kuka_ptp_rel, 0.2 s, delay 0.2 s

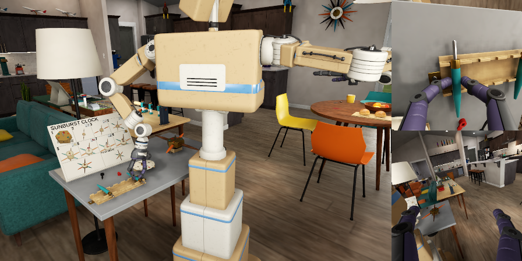R joints 105 123 -100 101 -56 70 144, 234 -452 494, 54 83 -14, 79 -56 -27, 126, tips 0 -74 146, 0 74 147. L joints -26 59 -75 109 -2 -55 64, -134 352 30, -26 10 -96, -90 34 28, 13, tips 0 14 146, 0 -16 147. Torso joints 698. Base. Camera -1069 -385 637, 87 38 -31, 40 -92 -2

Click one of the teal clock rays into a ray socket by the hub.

L: GRIP(0.0)
L: SET_thumb({thumb_x 0.0, thumb_y -23.8, thumb_z -20.0})
L: SET_index({index_x 0.0, index_y 30.6, index_z -33.1})
